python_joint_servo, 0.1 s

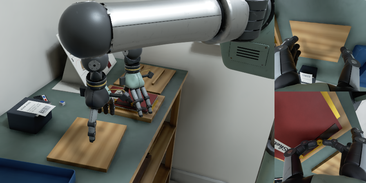R joints 78 9 -103 85 -73 -5 10, 462 13 39, -9 4 -100, -91 41 10, 12, tips 0 -17 129, 23 86 140, 0 13 130, -23 87 141. L joints 92 64 -110 120 -66 -7 72, 429 280 110, 4 -13 -99, -31 94 -14, 118, tips 0 69 145, 23 -67 147, 0 -67 147, -23 -67 147. Torso joints 815. Base. Camera -74 935 654, 44 -77 -46, -86 -51 5
right.servo_j([1.360, 0.155, -1.798, 1.475, -1.276, -0.091, 0.168])
right.gripper.move(0.012)
right.move_thumb(0.000, -0.017, 0.129)
right.move_index(0.023, 0.086, 0.140)
right.move_middle(0.000, 0.013, 0.130)
right.move_ring(-0.023, 0.087, 0.141)
left.servo_j([1.600, 1.110, -1.928, 2.101, -1.146, -0.115, 1.262])
left.gripper.move(0.118)
left.move_thumb(0.000, 0.069, 0.145)
left.move_index(0.023, -0.067, 0.147)
left.move_middle(0.000, -0.067, 0.147)
left.move_ring(-0.023, -0.067, 0.147)
torso.move(0.815)
base.move(0.000, 0.000, 0.000)

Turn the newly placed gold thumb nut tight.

right.servo_j([1.310, 0.194, -1.725, 1.507, -1.299, -0.167, 0.645])
right.gripper.move(0.000)
right.move_thumb(0.000, -0.016, 0.128)
right.move_middle(0.000, 0.009, 0.129)
right.move_ring(-0.023, 0.086, 0.141)
left.servo_j([1.602, 1.111, -1.927, 2.102, -1.147, -0.114, 1.262])
left.move_index(0.023, -0.067, 0.146)
